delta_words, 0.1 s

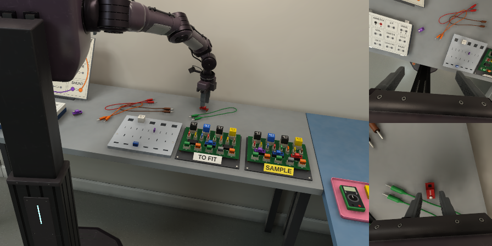R 145 792 1490, 0 100 0, 49 0 87, 36. L -369 409 1285, 0 100 0, 100 0 0, 110. Base. Camera 824, 3 52 85, 100 -6 0

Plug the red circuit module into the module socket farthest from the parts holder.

R right 0 tipaway 0 L right 0 tipaway 0 B500500500
